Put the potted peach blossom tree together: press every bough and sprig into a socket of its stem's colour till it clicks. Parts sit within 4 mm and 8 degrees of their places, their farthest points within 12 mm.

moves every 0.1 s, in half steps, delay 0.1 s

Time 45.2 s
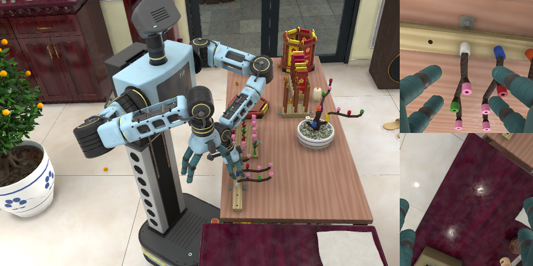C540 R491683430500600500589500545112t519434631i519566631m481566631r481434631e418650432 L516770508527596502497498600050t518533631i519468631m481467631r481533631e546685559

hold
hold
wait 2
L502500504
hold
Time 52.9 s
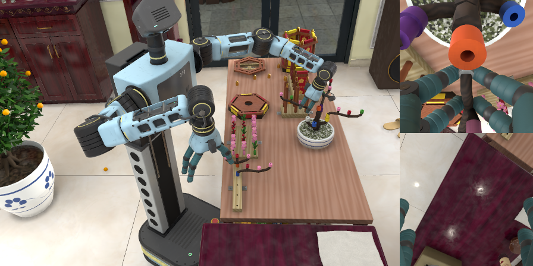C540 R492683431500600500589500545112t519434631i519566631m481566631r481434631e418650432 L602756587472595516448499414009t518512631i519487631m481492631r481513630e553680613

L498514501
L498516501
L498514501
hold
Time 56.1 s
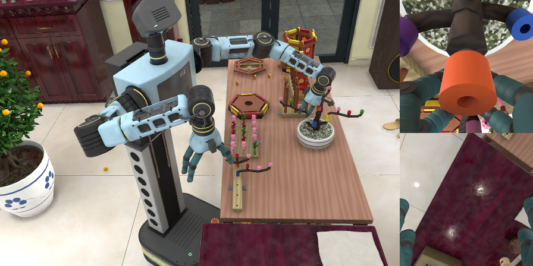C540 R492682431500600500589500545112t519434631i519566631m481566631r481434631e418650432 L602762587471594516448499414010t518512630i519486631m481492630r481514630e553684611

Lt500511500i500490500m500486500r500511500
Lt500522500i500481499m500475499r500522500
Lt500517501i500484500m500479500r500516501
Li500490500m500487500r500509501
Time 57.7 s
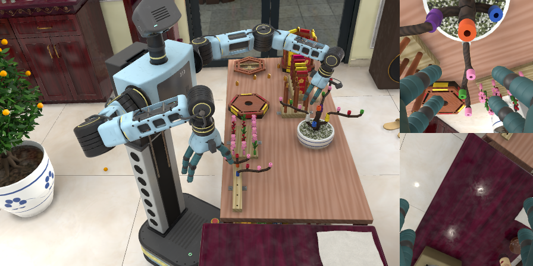C540 R492683431500600500589500545112t519434631i519566631m481566631r481434631e418650432 L606737584472595516448499414050t518533631i519467631m481467631r481533631e553675610

L497458499
L497476499
hold
hold
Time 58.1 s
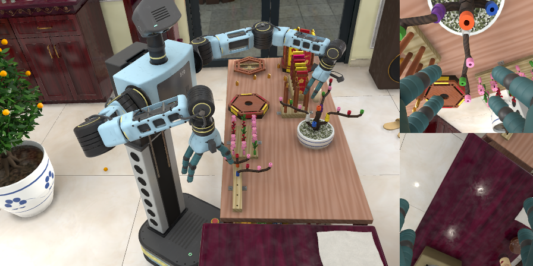C540 R492683431500600500589500545112t519434631i519566631m481566631r481434631e418650432 L606730584472595516448499414050t518533631i519467631m481467631r481533631e553672610

L496498502
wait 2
B496505495
B489513485
B481522475
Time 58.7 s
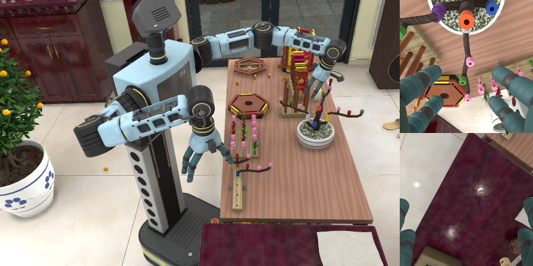C540 R491683431500600500589500545112t519434631i519566631m481566631r481434631e417650433 L606730584472595516448499415050t518533631i519467631m481467631r481533631e554672611

B474530466
B468538458
B463544452
B461547448
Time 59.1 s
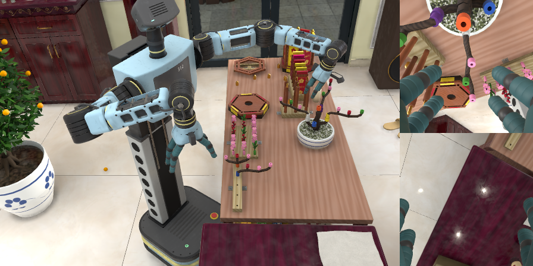C540 R477683443500600500593500536112t519434631i519566631m481566631r481434631e404650452 L607730584474595519440499420050t518533631i519467631m481467631r481533631e557672616

B460549445
B460550444
B461548447
B464544451
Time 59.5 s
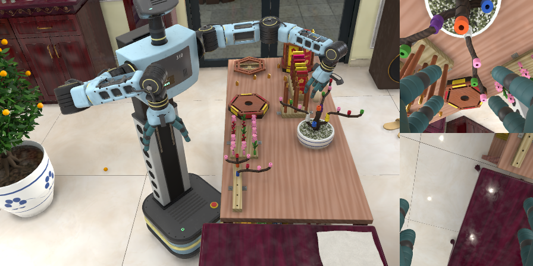C540 R455683469500600500598500518112t519434631i519566631m481566631r481434631e383650496 L608730583478595524426499433050t518533631i519467631m481467631r481533631e566672624

B468539457
B473532464
B480524473
B487515483
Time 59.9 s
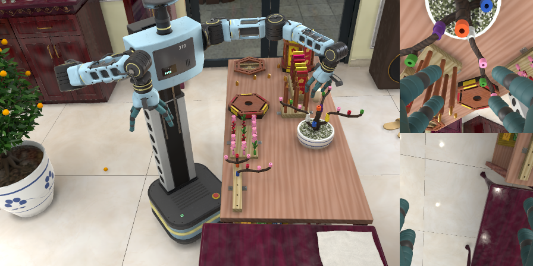C540 R444682487500600500600500507112t519434631i519566631m481566631r481434631e377650517 L610730584480595526419499441050t518533631i519467631m481467631r481533631e571672627

hold
hold
hold
hold
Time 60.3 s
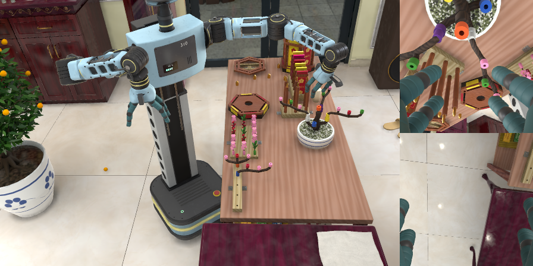C540 R442683492500600500600500504112t519434631i519566631m481566631r481434631e375650524 L610730583481595526417499444050t518533631i519467631m481467631r481533631e573672628

hold
hold
hold
hold
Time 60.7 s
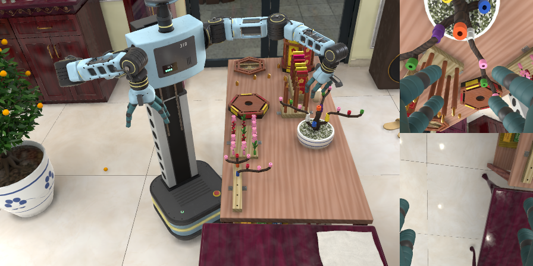C540 R441682491500600500600500504112t519434631i519566631m481566631r481434631e375650524 L610730583481595526417499444050t518533631i519467631m481467631r481533631e573672629

hold
hold
hold
hold
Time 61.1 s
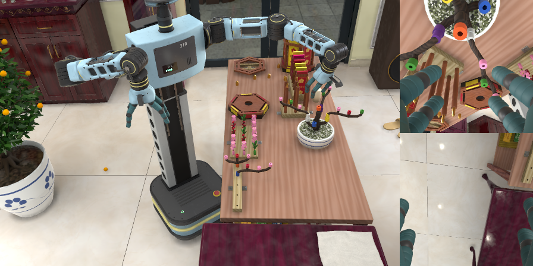C540 R441683491500600500600500504112t519434631i519566631m481566631r481434631e375650524 L610730583481595527417499444050t518533631i519467631m481467631r481533631e573672629

L481488494498504501500
L463482478497510499500
L433486459494524501500
L410500444487542502500
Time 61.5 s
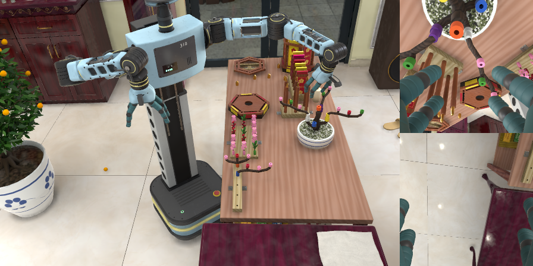C540 R441682491500600500600500504112t519434631i519566631m481566631r481434631e375650524 L608729582481595526416499445050t518533631i519467631m481467631r481533631e573672629

L392516435484560503500
L382526431481572503500e500504496
L378534428481578503500e497504486
L375540427483580502500e495504471
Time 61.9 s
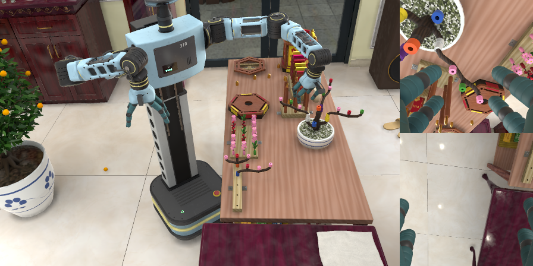C540 R441683491500600500600500504112t519434631i519566631m481566631r481434631e375650524 L593730572488596524404496471050t518533631i519467631m481467631r481533631e573672631

L377544427485582501500e492508461
L377548427487584500500e489512450
L378548428488584499500e484512435
L378550428490584498500e479516430
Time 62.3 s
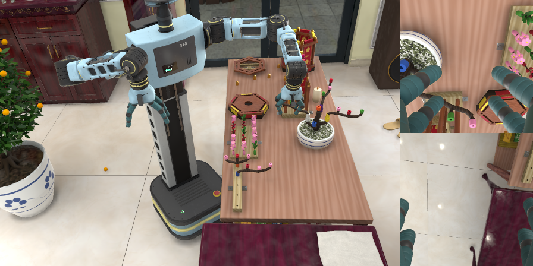C540 R441682491500600500600500504112t519434631i519566631m481566631r481434631e375649524 L574737559498598519401495516050t518533631i519467631m481467631r481533631e572672625

L378552428492584497500e471516418
L380552428494584496500e464516413
L381554429497584495500
L381554429498584492500
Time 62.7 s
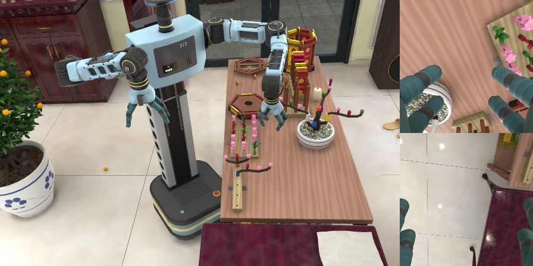C540 R441683491500600500600500504112t519434631i519566631m481566631r481434631e375649524 L553746546509599513423499564050t518533631i519467631m481467631r481533631e566675609

L383558430500582491500
L385560429502582490500
L389562432504582489500e413530405
L394564434505578488500e405532411
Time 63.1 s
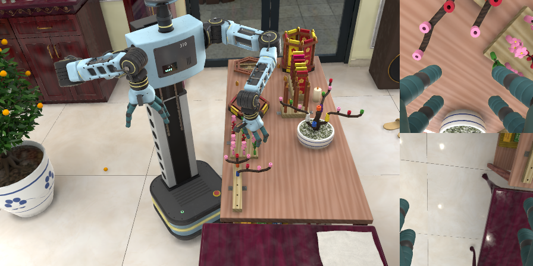C540 R441683491500600500600500504112t519434631i519566631m481566631r481434631e375649524 L537755535518598508454501589050t518533631i519467631m481467631r481533631e559679598

L407564441504566489500e408534425
L423562451503550492500
L447554466502532495500
L470548479501518497500
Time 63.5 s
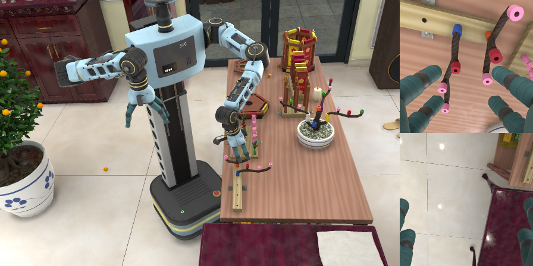C540 R441683491500600500600500504112t519434631i519566631m481566631r481434631e375649524 L520766524526596503493499600050t518533631i519467631m481467631r481533631e542686583

L488532488
hold
hold
hold
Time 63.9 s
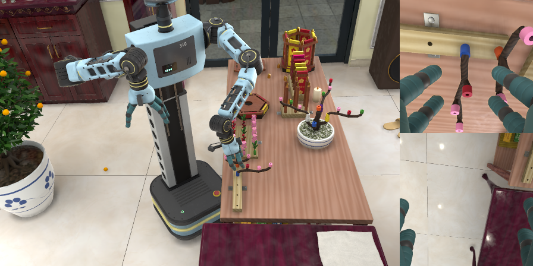C540 R441683491500600500600500504112t519434631i519566631m481566631r481434631e375649524 L518771522527596502498498600050t518533631i519467631m481467631r481533631e538688582

hold
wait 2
L503500505
hold
L504500505
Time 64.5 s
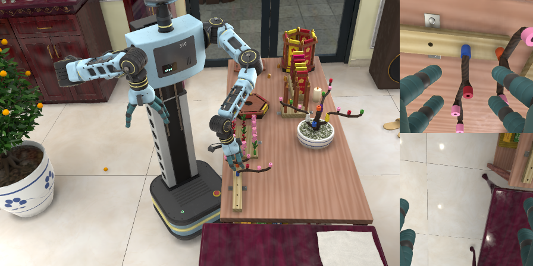C540 R441683491500600500600500504112t519434631i519566631m481566631r481434631e375649524 L518771522527596502498498600050t518533631i519467631m481467631r481533631e538688582

hold
L502498504
hold
hold
L504514503t501495500i500505500m500505500r500495500
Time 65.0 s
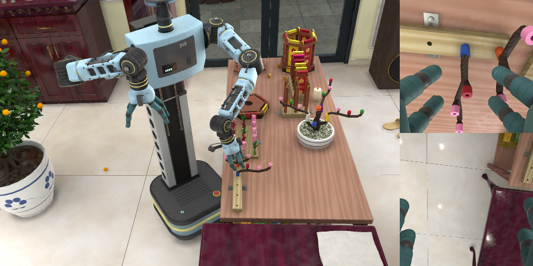C540 R441683491500600500600500504112t519434631i519566631m481566631r481434631e375649524 L518771522527596502498498600050t518533631i519467631m481467631r481533631e539688582

L507532501
L512550501t500495500i500505500m500505500r500495500
L514558502t500494500i500505500m500505500r500495500
L515556504t500494500i500505500m500505500r500495500
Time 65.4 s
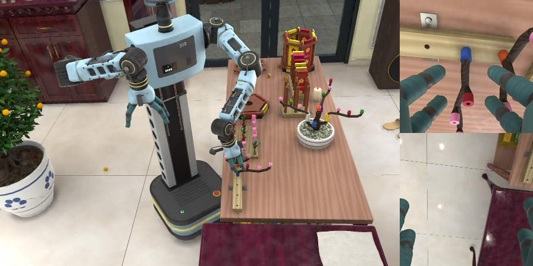C540 R441683491500600500600500504112t519434631i519566631m481566631r481434631e375649524 L519777522527596502498498600041t519528631i519472631m481471631r481528631e538691582

L515550504t500494500i500506500m500505500r500494500
L513538505t500494500i500506500m500505500r500494500
L509528505t500494500i500506500m500505500r500494500
Lt500494500i500506500m500505500r500494500
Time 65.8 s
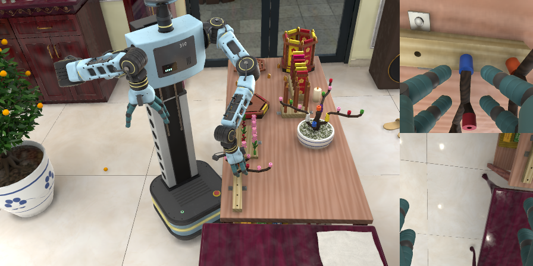C540 R441683491500600500600500504112t519434631i519566631m481566631r481434631e375649524 L521785522527596502498498600027t519521631i519478631m481477631r481522631e536696582

Lt500494500i500506500m500505500r500494500
L501502502t500494500i500506500m500505500r500494500
Lt500494500i500506500m500505500r500494500
Lt500494500i500506500m500505500r500494500
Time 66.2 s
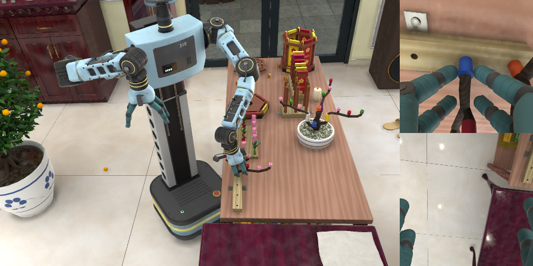C540 R441683491500600500600500504112t519434631i519566631m481566631r481434631e375649524 L522786522527596502498498600014t519514632i519484631m481482631r481515631e535697583

Lt500499499i500501499m500505500r500494499
Lt500500499i500500499m500505500r500494500
Lm500501500r500495500
Lt500489496i500514495m500511495r500489495
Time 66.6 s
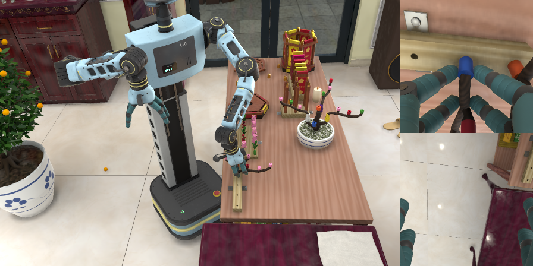C540 R441683491500600500600500504112t519434631i519566631m481566631r481434631e375649524 L522786522527596502498498600013t519514631i519485631m481486632r481510632e535697582

Lt500481492i500526488m500523488r500478487
Lt500475487i500534480m500532480r500470479
Lt500477488
L502486504r500472481
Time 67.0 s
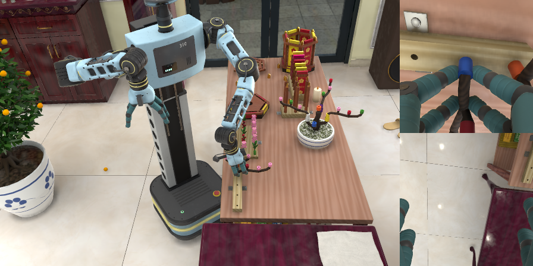C540 R441683491500600500600500504112t519434631i519566631m481566631r481434631e375649524 L522786522527596502498498600009t519511631i519487631m481487631r481508630e535697582

L502462504e515474499
L504432503498504501500e530454501
L507402505501508502500e541438507
L520386514503524505500e559430520
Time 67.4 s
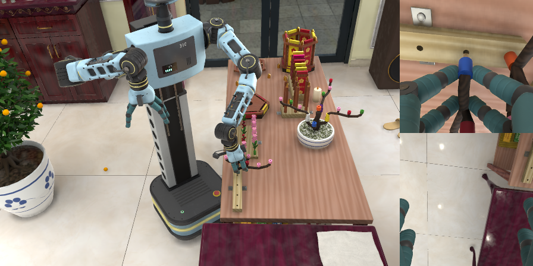C540 R441683491500600500600500504112t519434631i519566631m481566631r481434631e375650524 L522778522527596501500499600008t519511631i519487631m481487630r481508630e539691583

L545382527506544508500e578426542
L573392540508564512500e595430567
L596408551509578513500e600438587
L611426559506584513500
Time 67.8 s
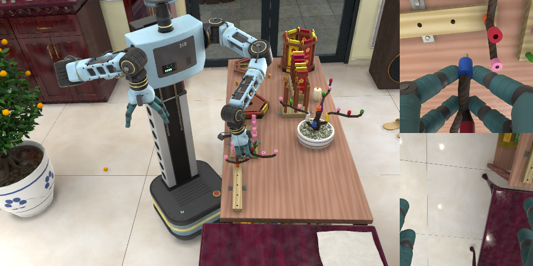C540 R441683491500600500600500504112t519434631i519566631m481566631r481434631e375649524 L529762525522597498524497597008t519511631i519487631m481487630r481508630e549682588

L620440564504588513500
L624452566503590512500
L627460569500590509500
L628466571499590507500
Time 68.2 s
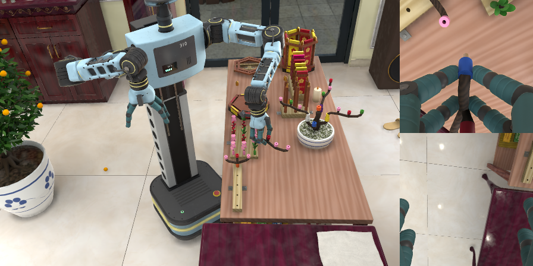C540 R441683491500600500600500504112t519434631i519566631m481566631r481434631e375649524 L548753535512599491567499574008t519511631i519487631m481487630r481508630e565675606

L630470570496588506500e538494615
L630476570493588504500e528494607
L629480568490590503500
L629482568489590501500
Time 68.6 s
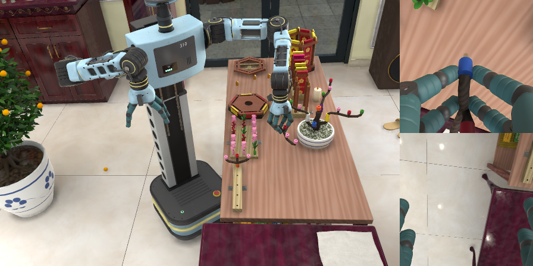C540 R441683491500600500600500504112t519434631i519566631m481566631r481434631e375650524 L568748546502599485594503534008t519511631i519487631m481487630r481508630e572674626

L630484570487590500500
L630488570486588498500
L629494568483586497500
L618502563482576495500
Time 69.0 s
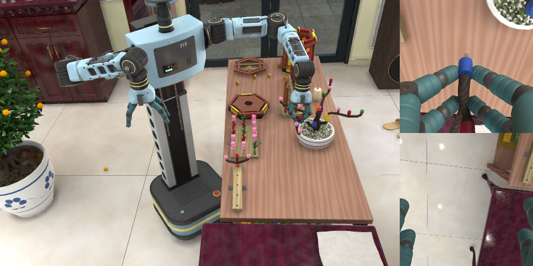C540 R441682491500600500600500504112t519434631i519566631m481566631r481434631e375650524 L589746556492597479599505485008t519511631i519487631m481487630r481508630e574676640

L602512554485560496500
L577522543489540496500
L550532529494522496500
L526530516
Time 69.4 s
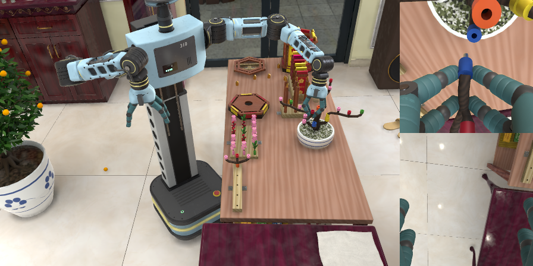C540 R441682491500600500600500504112t519434631i519566631m481566631r481434631e375650524 L605748565485596475589502455008t519511631i519487631m481487630r481508630e574679643

L511520508
hold
hold
hold
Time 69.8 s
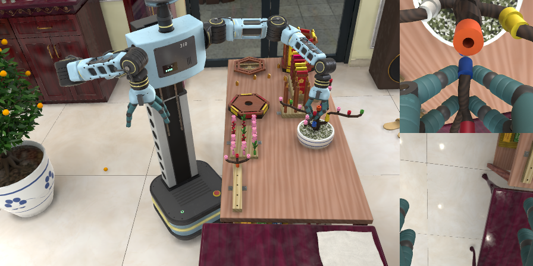C540 R441683491500600500600500504112t519434631i519566631m481566631r481434631e375650524 L608752566486596474588500453008t519511631i519487631m481487630r481508630e574680642

hold
hold
hold
L495498498
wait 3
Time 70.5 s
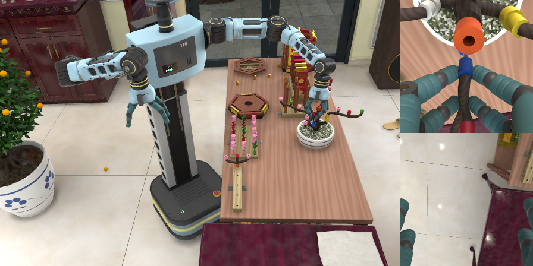C540 R441683491500600500600500504112t519434631i519566631m481566631r481434631e375650524 L607752566486596474588500453008t519511631i519487631m481487630r481508630e574680642

L496498502
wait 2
L499500503499496503500e501494493
L501502502499490503500
L501506502499490503500
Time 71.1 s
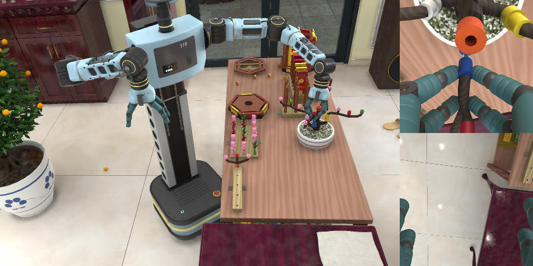C540 R441682491500600500600500504112t519434631i519566631m481566631r481434631e375650524 L607752566486595474589501453008t519511631i519487631m481487630r481508630e574680642

L499510503
L499516503
L499520503
L498516501
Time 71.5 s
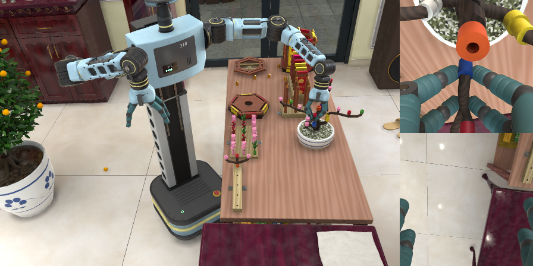C540 R441683491500600500600500504112t519434631i519566631m481566631r481434631e375650524 L608755566486595473590501457008t519511631i519487631m481487630r481508630e574680641

L498508501t500479490i500533481m500531481
hold
hold
hold
L498512501498498501500
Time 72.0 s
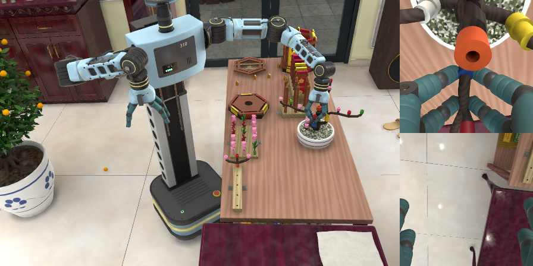C540 R441683491500600500600500504112t519434631i519566631m481566631r481434631e375650524 L608756566486595473590501457008t519511631i519487631m481488630r481508630e574681641

L498524501
L498528501496498502500
L497522499496498500500
L496518502494500501500
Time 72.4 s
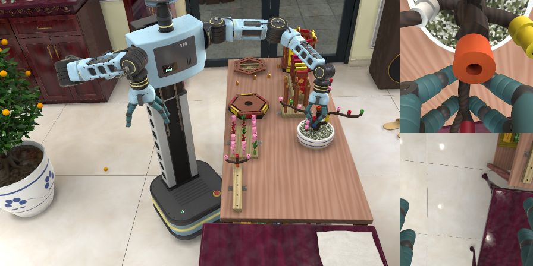C540 R441682491500600500600500504112t519434631i519566631m481566631r481434631e375649524 L608759565485595472591501458008t519511631i519487631m481488630r481508630e573682641

L496522502
L497526499495500503500
L497528499t500477488m500530482
L497530499497500504500
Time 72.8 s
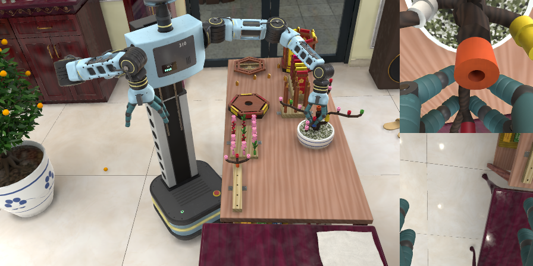C540 R441682492500600500600500504112t519434631i519566631m481566631r481434631e375649524 L607759565486594469591500458008t518511631i519487631m481488630r481508630e573682641

L497530499497500504500
hold
L497528499
L497518499503502501500
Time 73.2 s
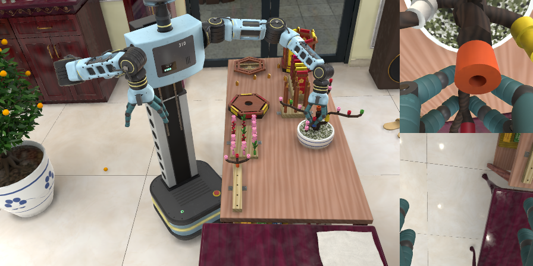C540 R440682492500600500600500504112t519434631i519566631m481566631r481434631e376650524 L607759565485594468591500458008t518511630i519487630m481488630r481508630e573683641

L498508501506502499500
L498500501508500498500
L499494503508500498500
L499494503
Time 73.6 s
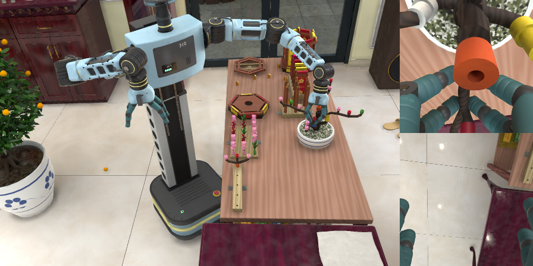C540 R441683491500600500600500504112t519434631i519566631m481566631r481434631e376650524 L607759565486595471591501458008t518511630i519487631m481488630r481507630e573683640

hold
hold
hold
L499494503
L499492503
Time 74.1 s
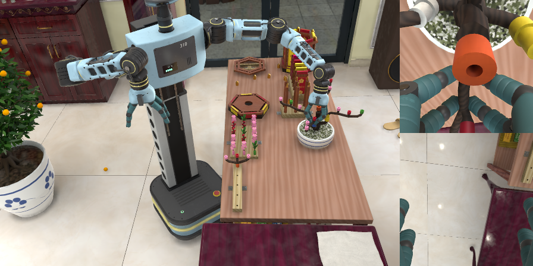C540 R441682491500600500600500504112t519434631i519566631m481566631r481434631e375650524 L608759565486595473591501458008t518511631i519487631m481487630r481507630e573682640

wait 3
Lt500488495i500518492m500517492r500485492
Lt500500499i500500499m500500499r500499500
Lt500502500i500498500m500498500r500502500
Lt500504500i500496500m500496500r500504500
Lt500510500i500491500m500491500r500513500
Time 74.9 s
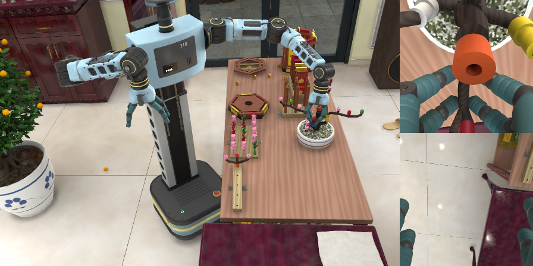C540 R441682491500600500600500504112t519434631i519566631m481566631r481434631e375650524 L608758566486595473591501458013t518513631i519484631m481485631r481509631e573682641

L496498502t500520500i500479499m500478500r500525500
Lt500517500i500484499m500483500r500521500
Li500490499m500490500r500514500
Lr500505500
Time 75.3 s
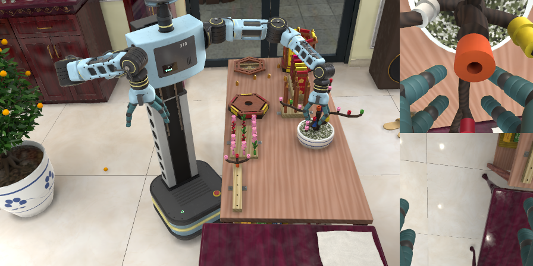C540 R441682491500600500600500504112t519434631i519566631m481566631r481434631e375650524 L608758566486595473591501458044t518529631i519469631m481469631r481528631e574682641

hold
L498486505
L503464512
L507432519
